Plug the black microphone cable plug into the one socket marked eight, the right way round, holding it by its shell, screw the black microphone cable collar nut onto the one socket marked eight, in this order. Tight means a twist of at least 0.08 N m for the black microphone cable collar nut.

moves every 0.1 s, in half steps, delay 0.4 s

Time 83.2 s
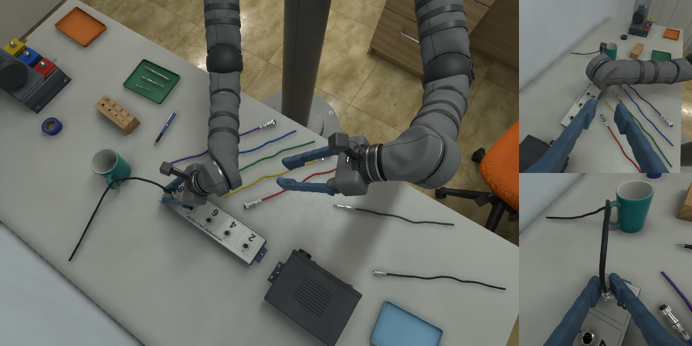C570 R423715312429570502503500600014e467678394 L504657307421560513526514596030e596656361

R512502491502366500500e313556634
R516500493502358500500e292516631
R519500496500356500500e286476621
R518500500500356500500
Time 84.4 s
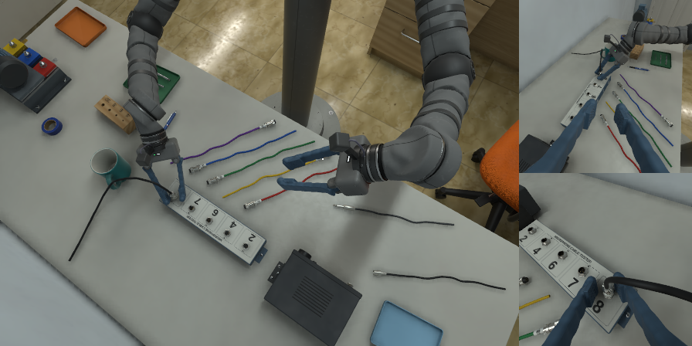C570 R429715309518572433404499473027e405683435 L504657307421560513526514596030e596656361

R492500498500586500493e563574512
R490502498500612500500e596590493
R488500499498628498500e631592466
R485500501497638497504
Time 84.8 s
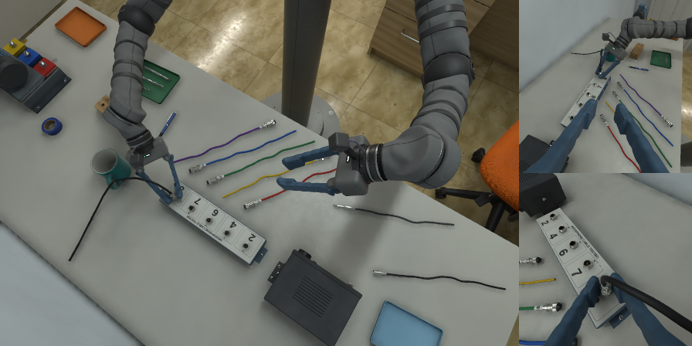C570 R429715310530571436409500458017e401678434 L504657307421560513526514596030e596656361

R485500503497642497500
R487500505497642497500
R488500509496642499500
R493500513498636500500e689452373
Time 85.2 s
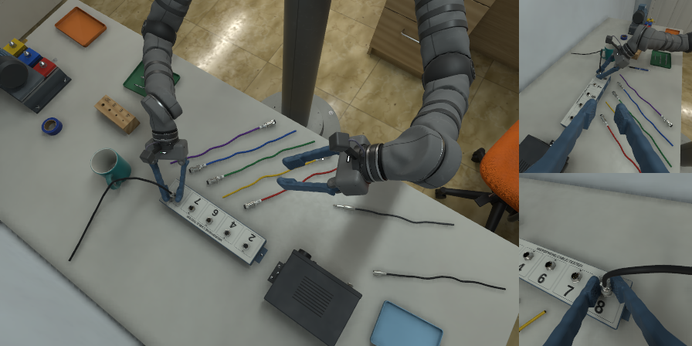C570 R427715310488572431401498515017e413690434 L504657307421560513526514596030e596656361

R499498514500628502500e659414370
R505498515500614502500e623390376
R513496513500592502490
R517496508500560500515
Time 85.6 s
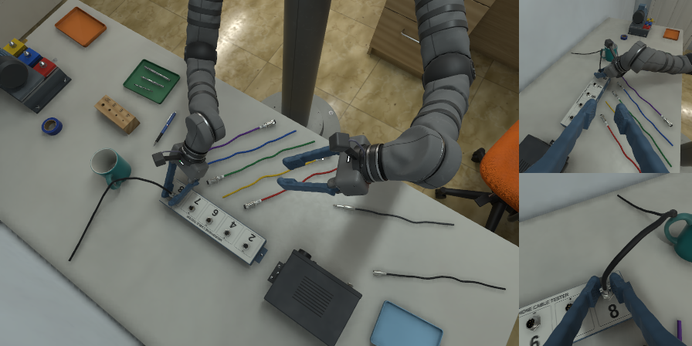C570 R425715310444571458440500580015e444698418 L504657307421560513526514596030e596656361

R518496502498516498500
R515498497498474498500 L500500500
R514498493498434498500
R516498491500406498500e420608607
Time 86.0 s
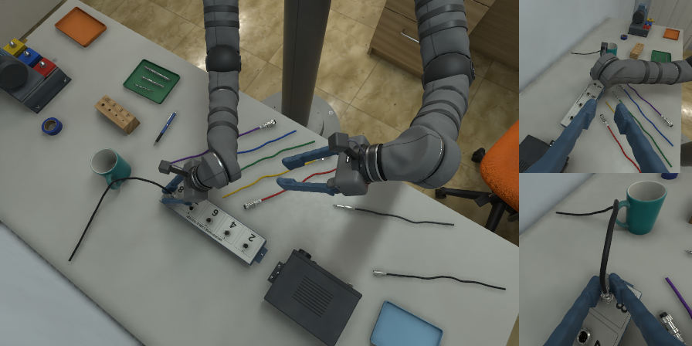C570 R423715312429570498497500600012e465683398 L504657307421560513526514596030e596656361

R506500491500386500500e371600624
R506500491500372500500e330574631 L498500500
R514500493502362500500e304540632
R517500496502358500500e289500624
